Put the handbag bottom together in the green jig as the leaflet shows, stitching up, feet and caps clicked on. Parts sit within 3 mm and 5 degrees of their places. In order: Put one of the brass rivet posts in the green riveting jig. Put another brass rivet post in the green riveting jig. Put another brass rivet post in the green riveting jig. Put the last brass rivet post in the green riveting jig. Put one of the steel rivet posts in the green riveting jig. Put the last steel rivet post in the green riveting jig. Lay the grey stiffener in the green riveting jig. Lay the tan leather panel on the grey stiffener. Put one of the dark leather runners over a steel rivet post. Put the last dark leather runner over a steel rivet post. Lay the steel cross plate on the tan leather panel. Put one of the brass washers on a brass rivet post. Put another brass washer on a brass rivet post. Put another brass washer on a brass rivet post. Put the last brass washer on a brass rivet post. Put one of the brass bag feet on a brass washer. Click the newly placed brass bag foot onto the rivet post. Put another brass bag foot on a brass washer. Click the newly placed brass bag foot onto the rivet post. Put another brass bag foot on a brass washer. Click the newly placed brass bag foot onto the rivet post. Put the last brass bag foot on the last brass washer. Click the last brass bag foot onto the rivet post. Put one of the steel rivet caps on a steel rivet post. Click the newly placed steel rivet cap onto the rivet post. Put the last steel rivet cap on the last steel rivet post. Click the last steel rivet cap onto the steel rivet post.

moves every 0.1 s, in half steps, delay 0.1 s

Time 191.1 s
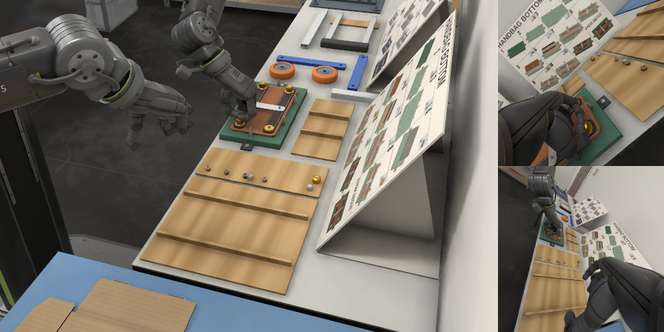C538 R468615415500600501580499559039t513504597i513574598m505537563r492534555l482533550e383578369 L493658496500600499405500532000t515465587i519457588m506464557r492466551l483467547e479589575

L507476492500508500500t501495499m500500497r500500498e500478500
L515470481500516500500
L535472457500522500500t501500500i500499500m500500501r500499500
L554480434500524500500t501508501i499491501r500500503l500500502
L571488416500526500500t500514502i498485502m500500505l500500503
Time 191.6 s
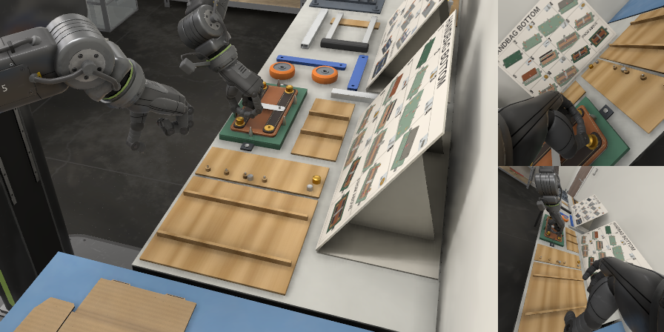C538 R468614415500600501580499559039t513504597i513574598m505537563r492534555l482533550e383577368 L498654490500600500409500542000t514467589i516454590m506464556r492466551l482467545e481585572

L577494405498526499500t500513502r500501503l500501503e524492422
L580496403498526499500m499500505r500500502l500500501e523496412
L580498403498524499500m499500504r500500502l500500502e519500410
L580498403498524499500e516508404
L580500403497524496500e511510401
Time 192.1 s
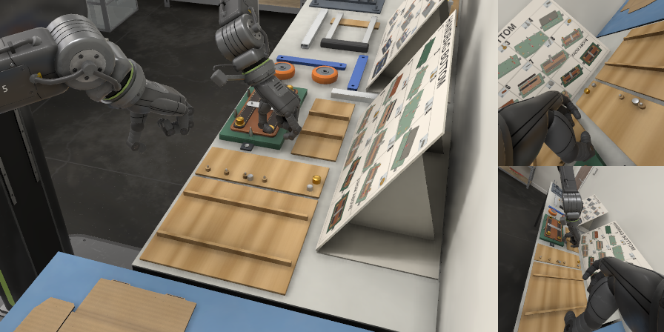C538 R468614415500600501580500559039t513504597i513574598m505537563r492534555l482533550e383577369 L515654469499600501419498558014t514479591i514442592m505464562r492467554l482468549e485584554

L578508406497526496500r500500501
L571516416497526496500
L552526437496524498500
L533528461496522498500
L517524482496516498500
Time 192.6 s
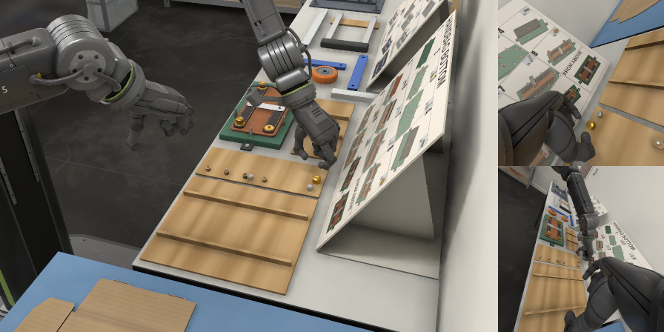C538 R468615414500600501580499559039t513504597i513574598m505537563r492534555l482533550e383577369 L528657454499600501430499571014t514480591i514442592m505464562r492467555l482467550e486588538

hold
hold
hold
hold
L496512503501500498500t500497500i500503500
